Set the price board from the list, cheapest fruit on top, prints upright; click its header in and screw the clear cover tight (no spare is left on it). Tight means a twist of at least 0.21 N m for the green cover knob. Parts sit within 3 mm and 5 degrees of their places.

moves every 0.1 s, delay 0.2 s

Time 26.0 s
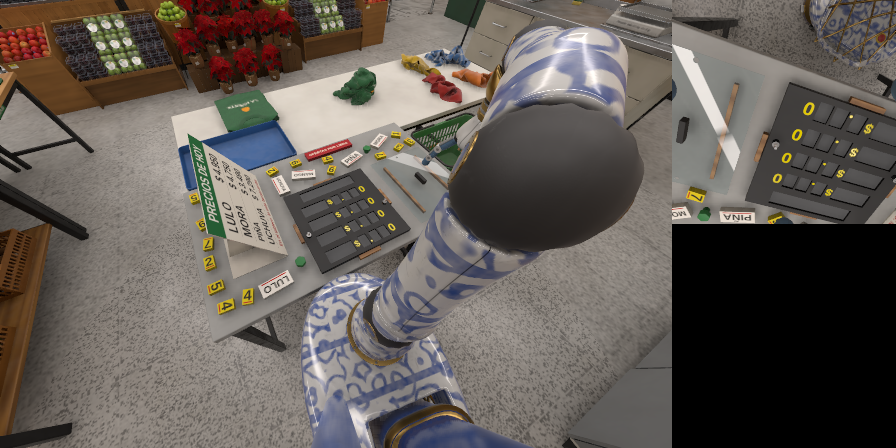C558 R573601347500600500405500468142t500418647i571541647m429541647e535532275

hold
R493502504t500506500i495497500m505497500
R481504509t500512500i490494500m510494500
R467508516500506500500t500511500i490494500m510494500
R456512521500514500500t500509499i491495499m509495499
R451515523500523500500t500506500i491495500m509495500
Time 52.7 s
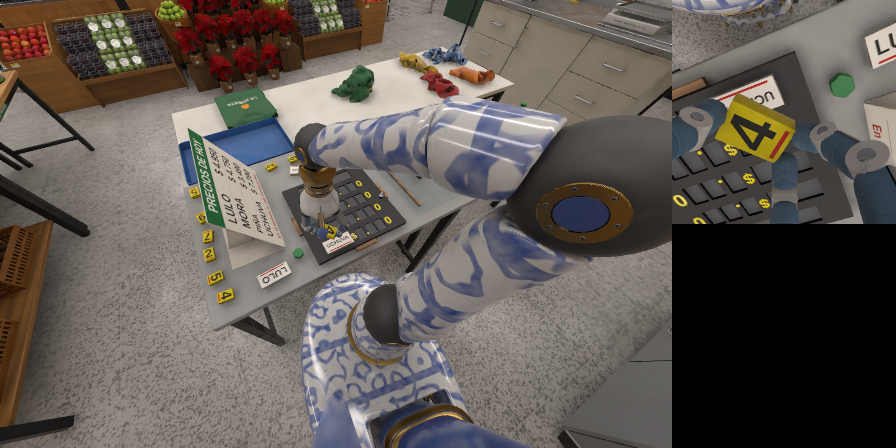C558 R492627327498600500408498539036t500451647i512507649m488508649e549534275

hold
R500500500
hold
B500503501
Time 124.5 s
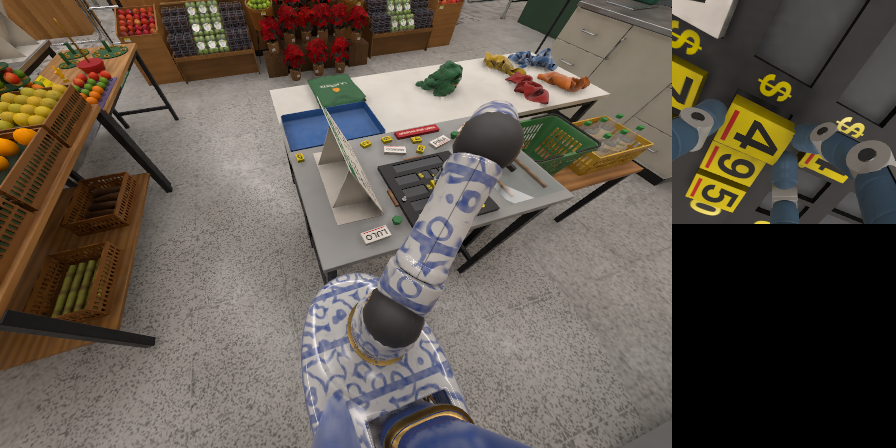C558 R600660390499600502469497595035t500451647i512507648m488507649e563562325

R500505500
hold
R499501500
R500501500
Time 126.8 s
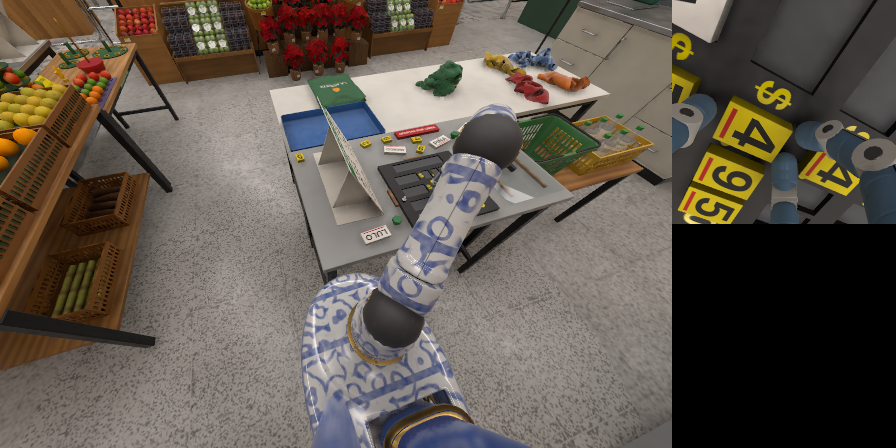C558 R600662390498600502469497595043t500444647i514509649m487508648e563563325

R463464511500498499500
R453462513500496499500i502500499
R448462514500495499500i500500499m500500499
R447463514501493499500
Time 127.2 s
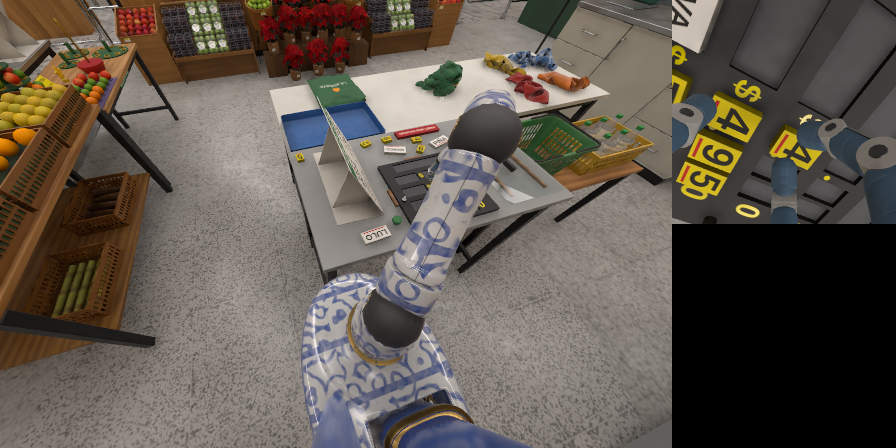C558 R591650392499600503468497595047t500444647i516510648m483510648e557557323

R446464515501492498500
R446465515501491498500
R446465515501490498500
R446465514501489498500
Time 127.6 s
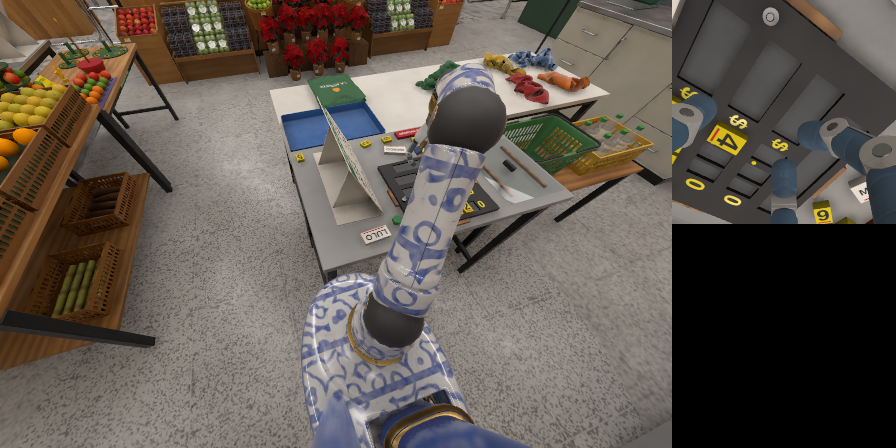C558 R569634398501600504459497591047t500444647i516510647m484509647e546550320

R445465514502487497500
R445466514502486497500
R445467513503485497500
R446468513503484497500
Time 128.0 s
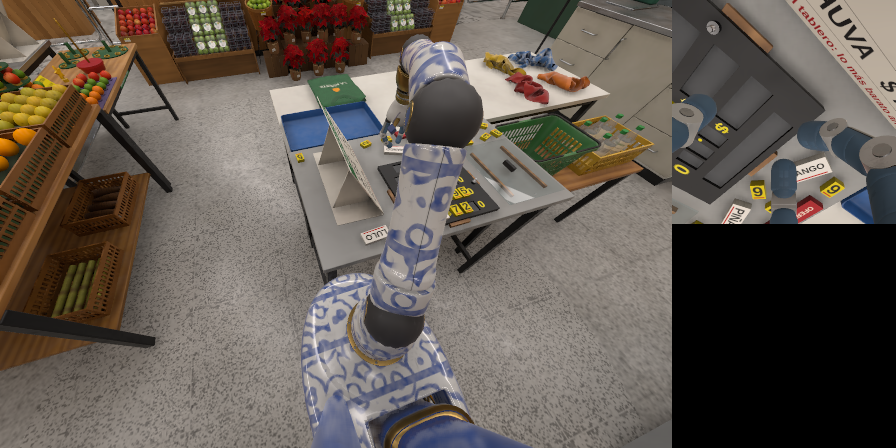C558 R546619404504600507445497583047t500444647i516510647m484509647e536548318

R445469513504482497500
R444472513504480496500
R443475513505479496500
R442478512506478497500
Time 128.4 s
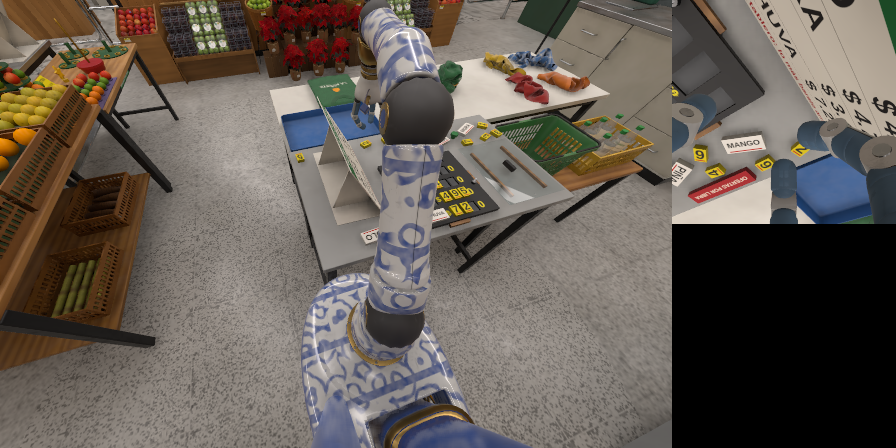C558 R522605409507599513426496567047t500444647i516510647m484509647e528548320

R442483512506477498500
R441489512507476498500
R441497514508475498500
R443506514508474498500
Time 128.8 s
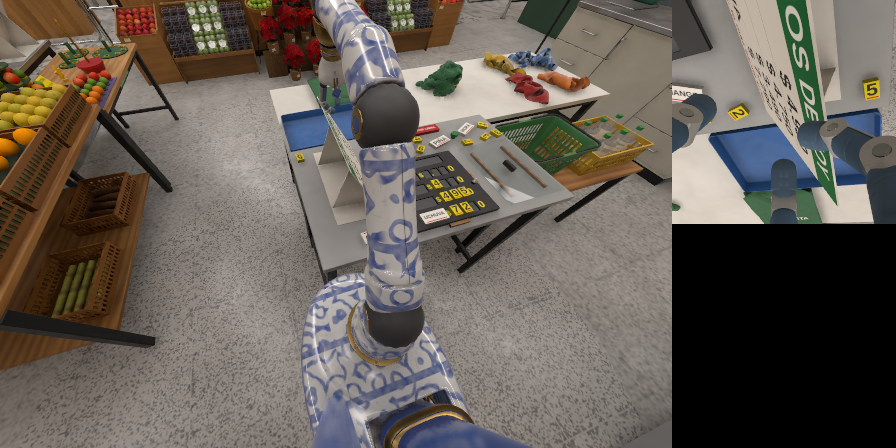C558 R498596414506597522408496540047t500444647i516510647m484509647e518552324

R446518517507474499500
R451528521507476501500
R460539526507479501500
R469547529506483501500
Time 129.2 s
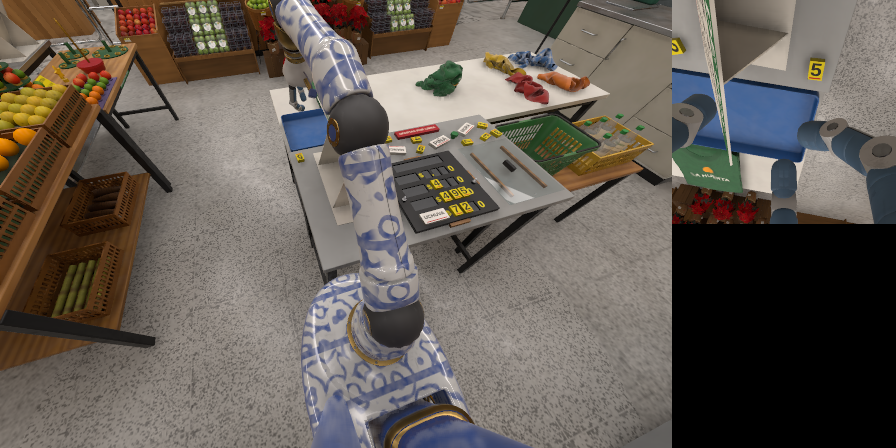C558 R473598420498594533400497504047t500444647i516510647m484509647e509558328

R478554529504487502500
R485559527503491502500
R491562523502495501500
R494564519
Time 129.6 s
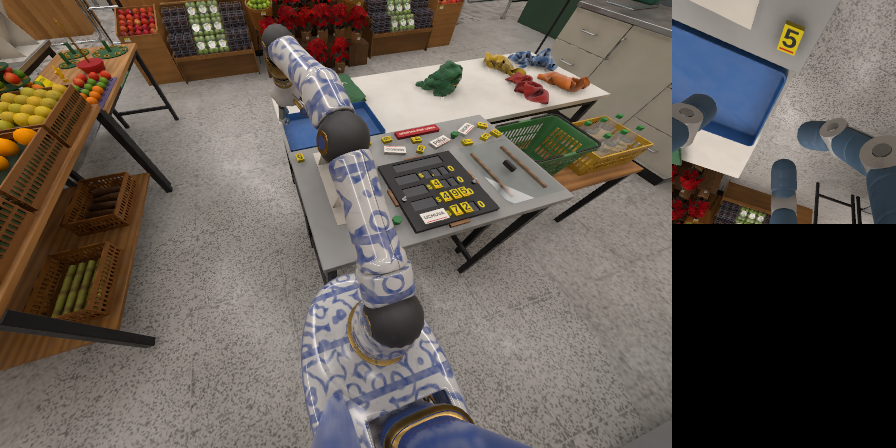C558 R459617431488592538403496478047t500444647i516510647m484509647e505569335

R496565514501499501500
R499564510
R501554506
R501542503
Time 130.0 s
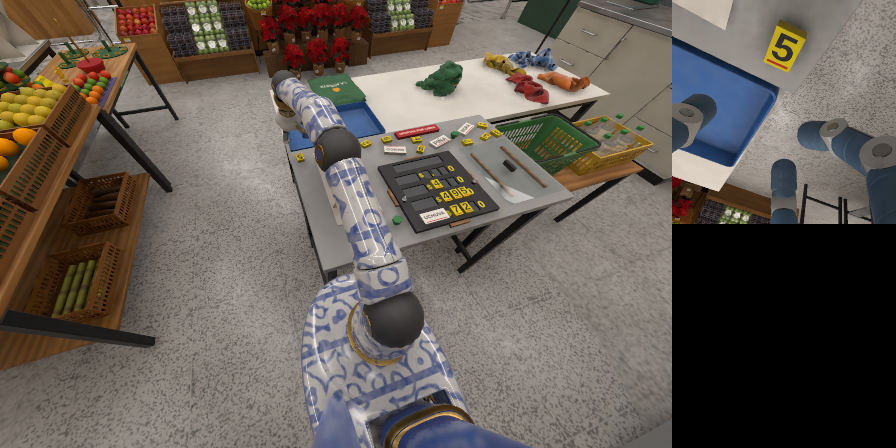C558 R455643438485591538404496473047t500444647i516510647m484509647e502582342

R501523501
hold
R501500500
hold
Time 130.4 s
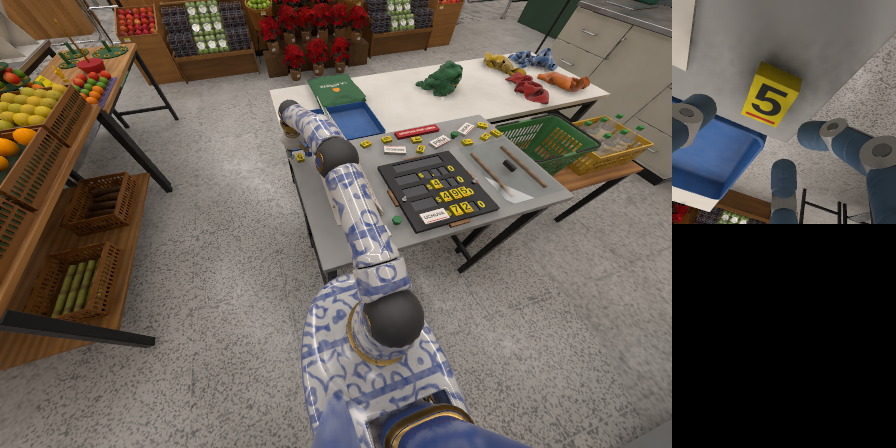C558 R455661440484591539404495473047t500444647i516510647m484509647e502589345

R501500500
hold
hold
R501500500
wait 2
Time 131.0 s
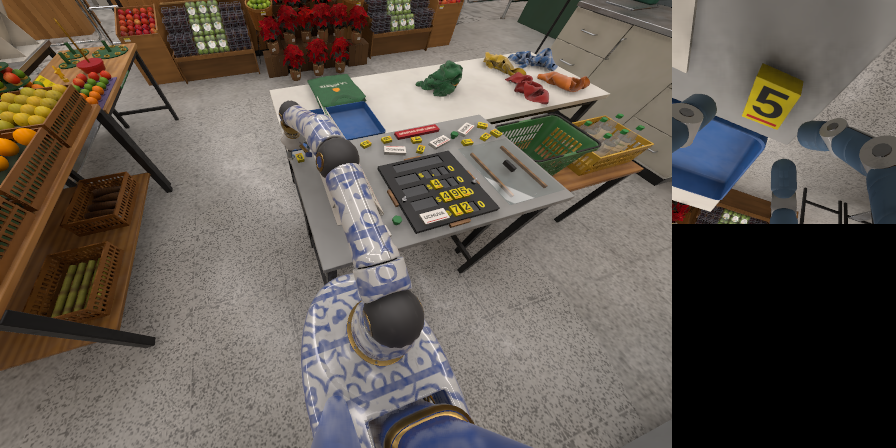C558 R455661440484591539404495473047t500444647i516510647m484509647e502588345

hold
Rt500511500i497498500m497502500
hold
Rt500509500
Ri497498500
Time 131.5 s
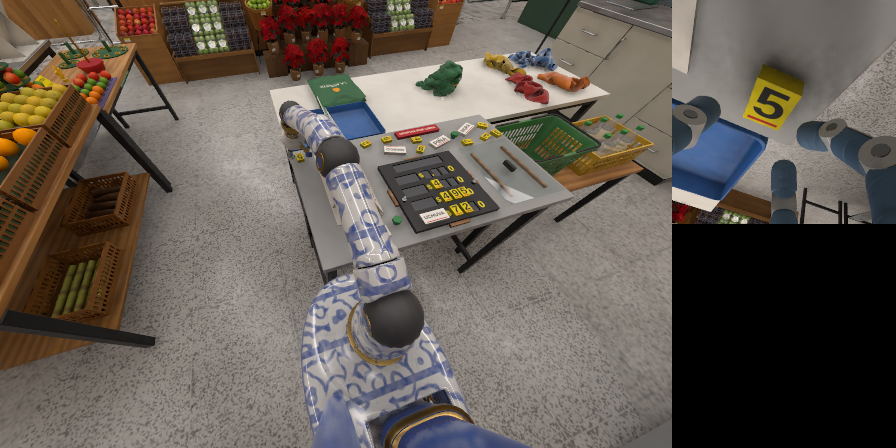C558 R455661440484591539404495473043t500449647i515509647m482510647e502588345

Ri497498500
R500499500i497498500
hold
hold
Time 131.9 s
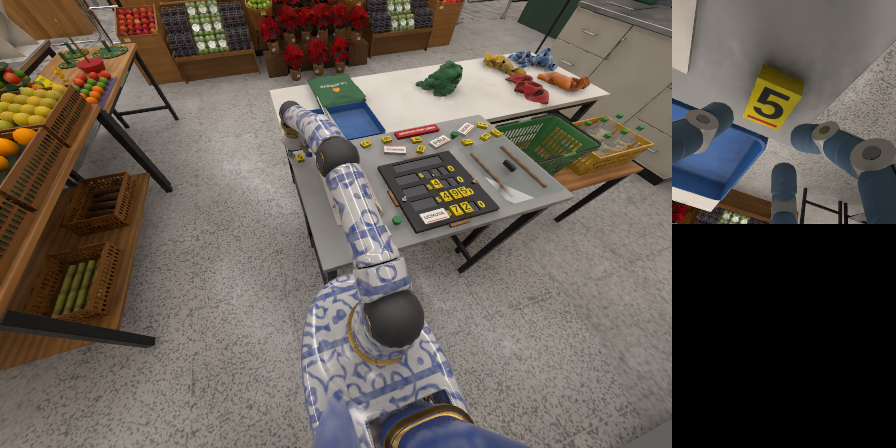C558 R455661440484591539404495473038t500455647i512507647m481511647e502588345

hold
R500503498
R501506496
R501509497
R500510499
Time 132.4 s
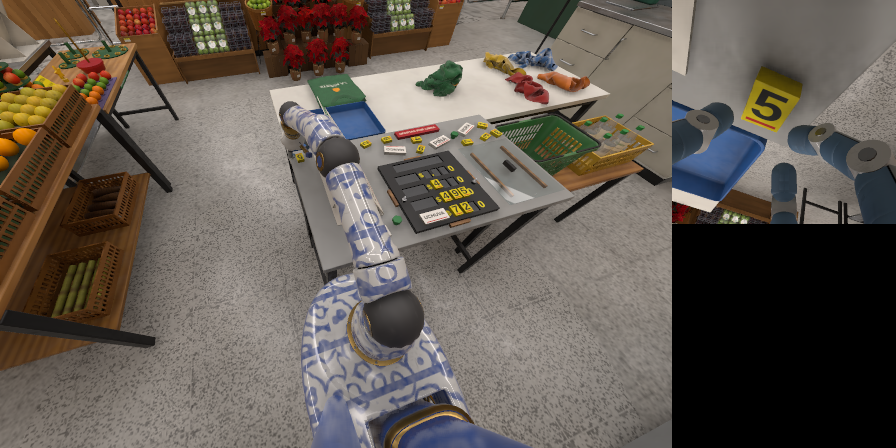C558 R455662440484591539404495473037t500455647i510506647m481511647e502588345

R500510500
R500508501
hold
R500501500
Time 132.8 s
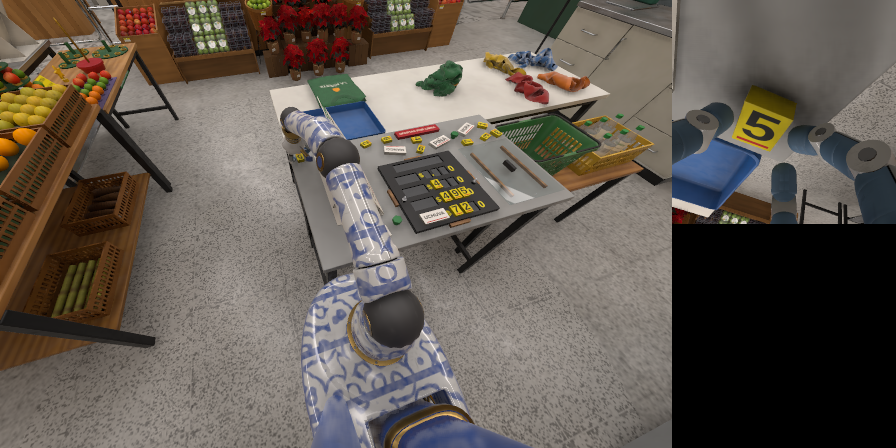C558 R455666439485591539404495473037t500455647i510506647m481511647e503588345

hold
hold
Rt500508500i497498500
R500500500
Rt500507500
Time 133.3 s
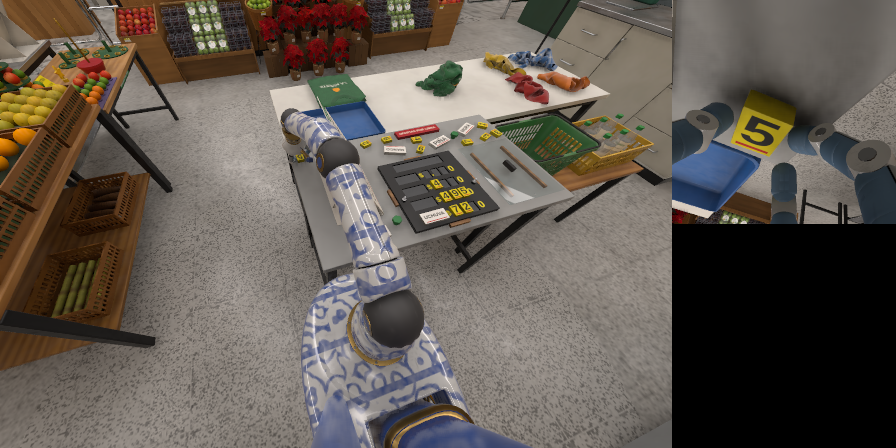C558 R455667439484591539404495473037t500455647i510506647m481511647e502589345

Rt500504500
Rt500506500i498498499
Rt500507499i497497498
Rt500508498i496495497
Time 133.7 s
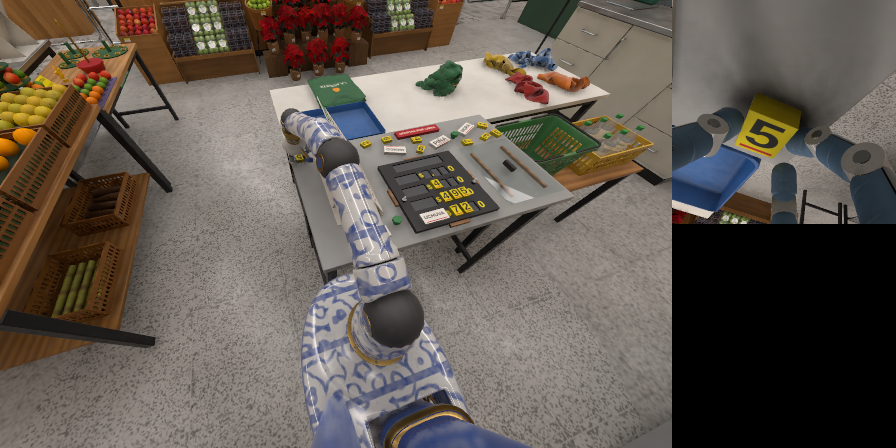C558 R455667439484591539404495473030t500462647i508505647m481511647e502589345

Ri496493497
Rt500505498i496491496
Rt500504498
hold
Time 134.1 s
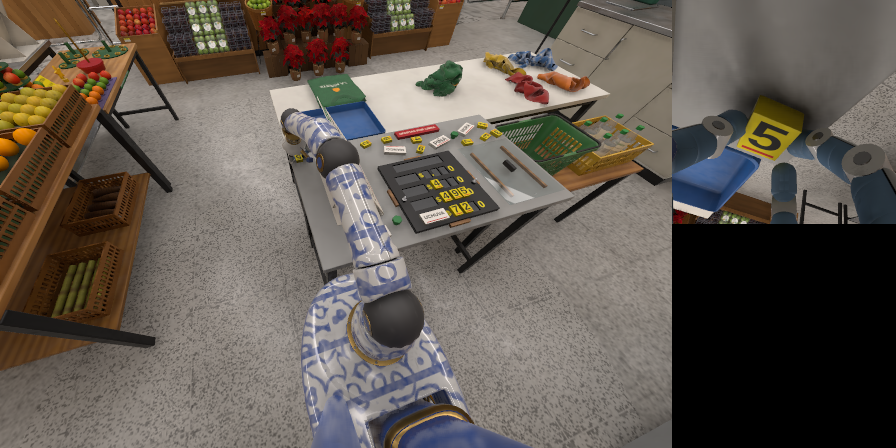C558 R455667439484591539404495473028t500465647i507507647m481511647e502589345

hold
R500494500
R500487499
R501475497
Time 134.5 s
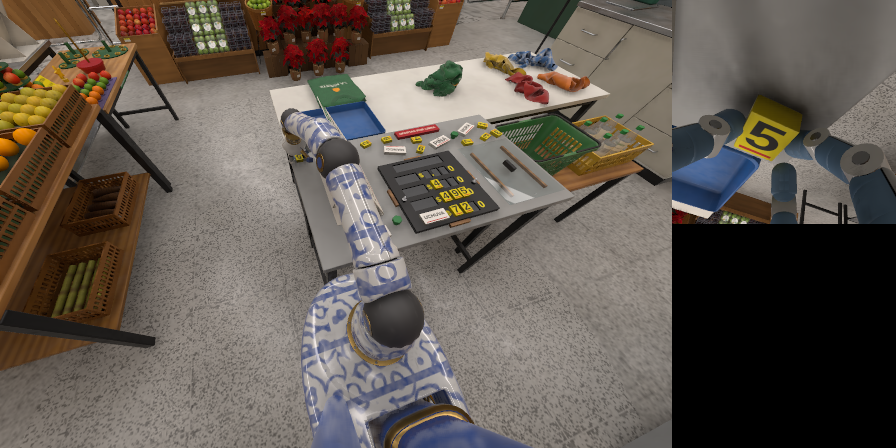C558 R455667439484591539404495473028t500464646i506505646m481511647e502589345

R503465492501501500500
R506458482500507499500
R508454472500513499500
R508453466500519500500
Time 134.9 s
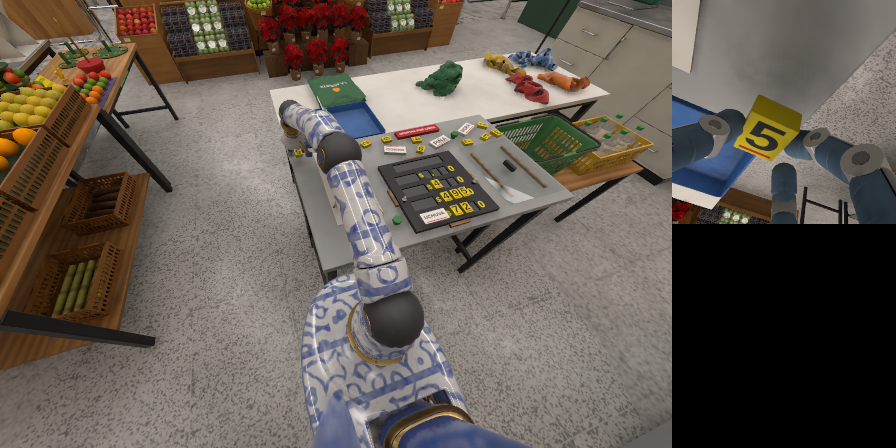C558 R455657438485590540404495474028t500463646i506505646m481511647e504583343

R509453465500524500500
R509454466499527500500
R508454467499528500500
R509454467499529499500
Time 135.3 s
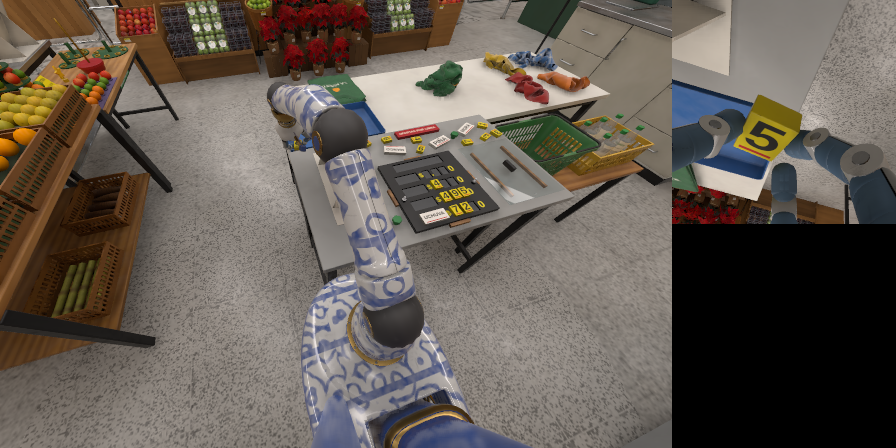C558 R459638425495590543400495499028t500463646i506505646m481511647e503563330

R508454467499529499500
R508454467499529499500
R508455467500528499500
R509456466500527499500
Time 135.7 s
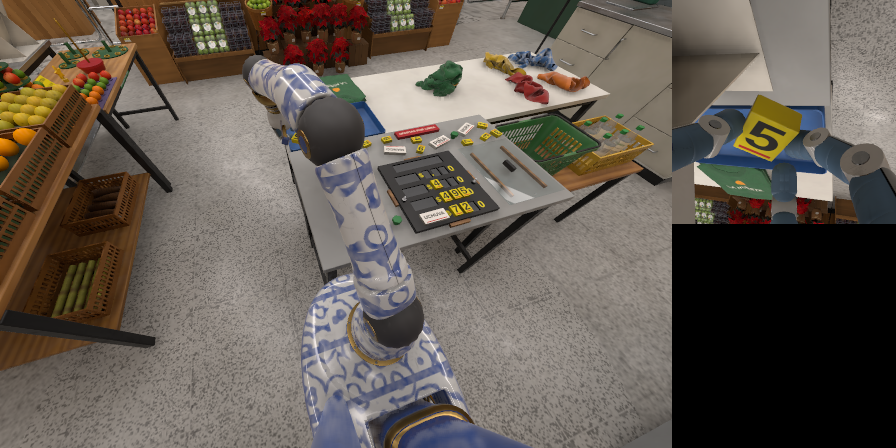C558 R464619411513590541408495538028t500463646i506505646m481511647e500553317

R509459466499523500500
R509467470499515500500
R507476476499507499500
R504488486
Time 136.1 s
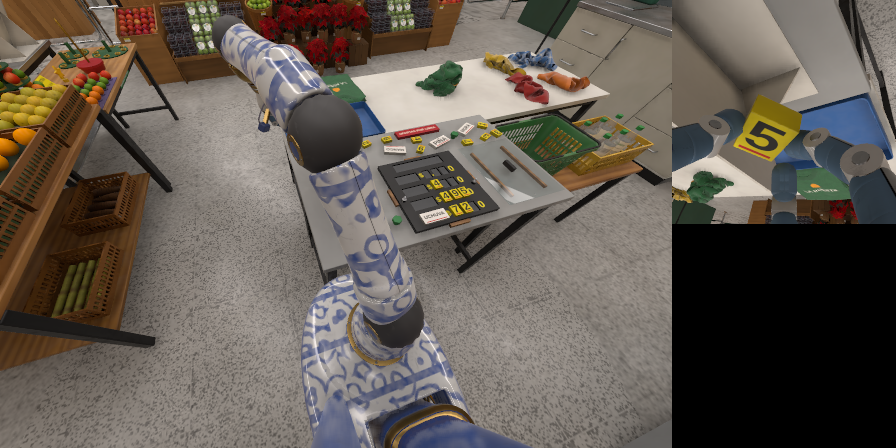C558 R468600397526590534428495569028t500463646i506505646m481511647e499548309

hold
R500500500
hold
hold
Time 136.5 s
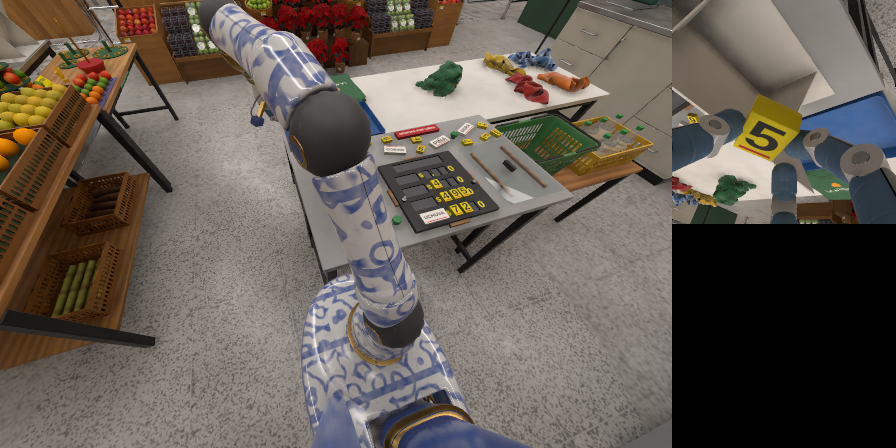C558 R470594391529590531432496573028t500463646i506505646m481511647e500545305

hold
hold
R499500500
hold
hold
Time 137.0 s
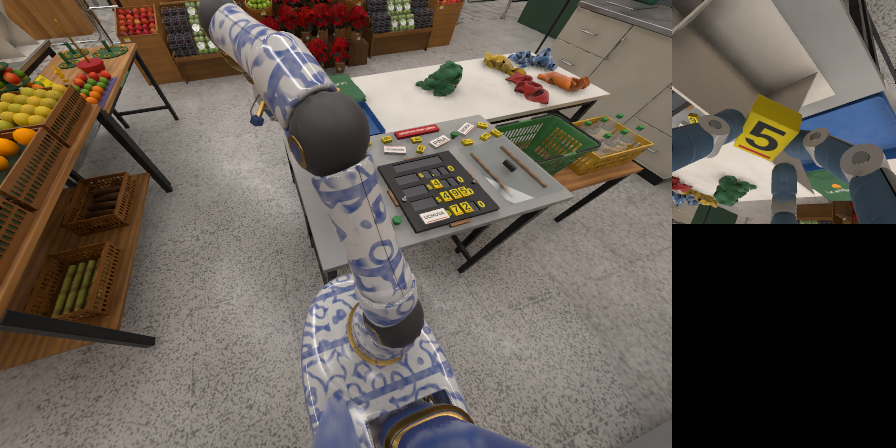C558 R470594391529590531432497574028t500463646i506505646m481511647e500545305

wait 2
B500497500
B500492500
B501485500
B501479500
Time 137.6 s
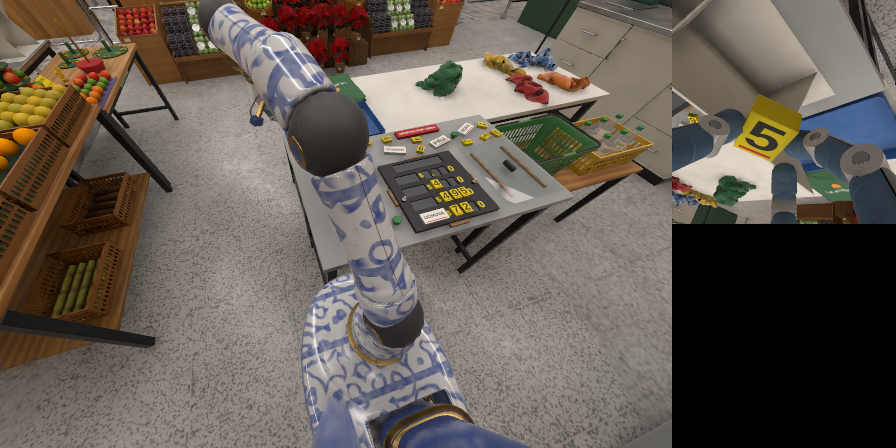C558 R470594391529590531432497573028t500463646i506505646m481511647e500545306

B501474501
R501499500 B501468501
B502463500
B502457500
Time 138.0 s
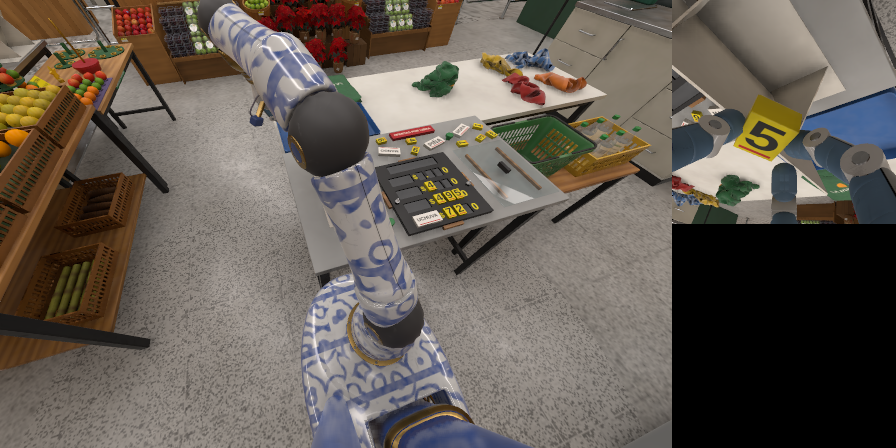C558 R470594391529590531432497574028t500463646i506505646m481511647e500546306

B502453501
B502448501
B502444500
B503441500
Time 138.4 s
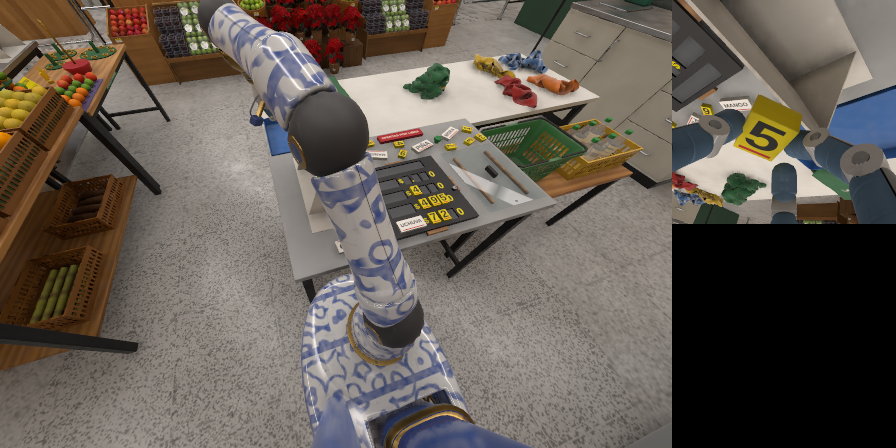C558 R470594391529590531432497573028t500463646i506505646m481511647e500546306

B503438501
B503436501
B503434501
B503432501
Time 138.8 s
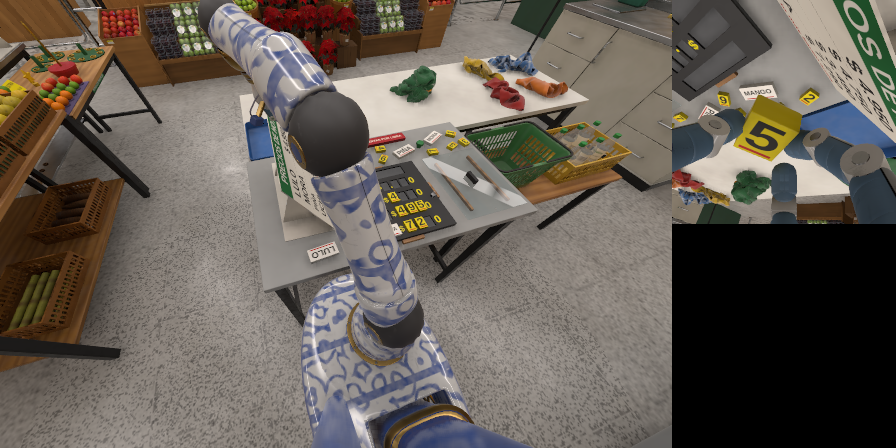C558 R470594391529590531432497573028t500463646i506505646m481511647e500546306

B503431501
B503432501
B503432501
B503433501
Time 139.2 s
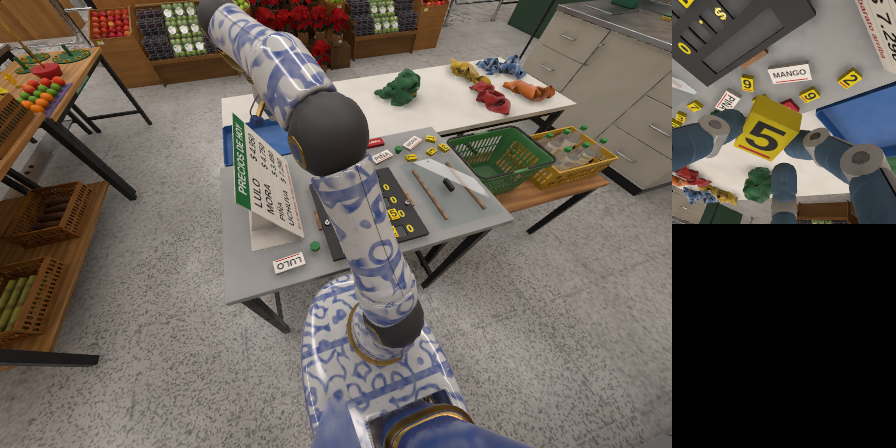C558 R470594391529590531432497573028t500463646i506505646m481511647e500546306

B503434500
B502436500
B502439501
B503443501
